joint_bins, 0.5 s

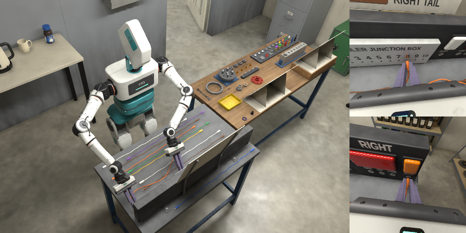R joints 92 55 -123 74 -113 20 -137, 681 -436 57, 71 0 -71, 0 -100 0, 11. L joints 85 0 -113 68 -138 51 -79, 660 -62 55, 71 -14 -69, 0 -98 19, 11. Torso joints 383. Base. Camera 1400 -822 1716, -50 45 -74, 63 77 4

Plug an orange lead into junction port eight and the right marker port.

125 117 127 110 154 124 107 0 125 123 129 110 136 119 116 0 128 128 128 128
